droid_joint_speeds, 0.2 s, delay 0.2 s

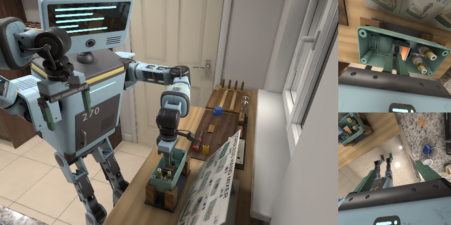R joints 11 138 34 111 143 -91 39, 327 -281 417, 0 0 -100, 0 -100 0, 110. L joints 111 9 -99 82 -84 83 86, 487 -3 122, 0 1 -100, 24 -97 -1, 11. Torso joints 482. Base. Camera 870 -595 760, -47 73 -50, 83 55 2

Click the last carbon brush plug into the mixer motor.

[0.02, 0.00, 0.00, 0.01, 0.00, 0.00, 0.01, 0.00, 0.05, 0.01, 0.03, 0.03, 0.04, 0.05, 0.01, 1.00, 0.000, 0.000, 0.000, 0.00]
